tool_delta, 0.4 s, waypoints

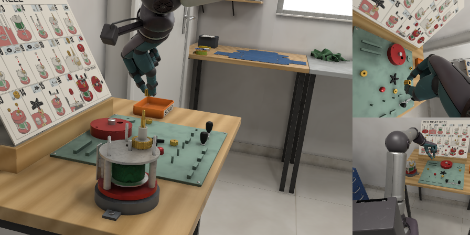R -41 192 807, 31 91 26, -64 0 77, 1, tips 15 36 124, 16 59 125, 7 45 62, -10 42 56, -22 42 51. Base. Camera 339, 3 29 96, 100 -8 0

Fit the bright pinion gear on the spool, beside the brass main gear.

R546424423500500497499t503510497i500489496m500500500r500500500l501499501 B500500500
